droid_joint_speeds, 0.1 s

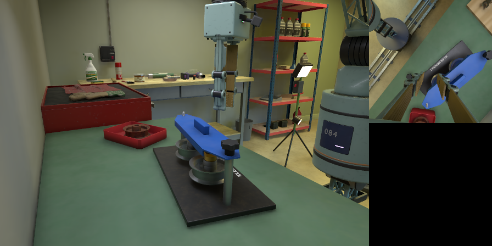R joints -1 29 113 1 36 60, 713 17 187, 1 1 -100, 86 51 2, 47. Torso joints 160. Camera 1119 573 314, -43 -86 -28, -89 45 0

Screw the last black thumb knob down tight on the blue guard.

[0.28, -0.03, 0.36, 0.00, -0.38, -1.41, 0.73, 0.000]
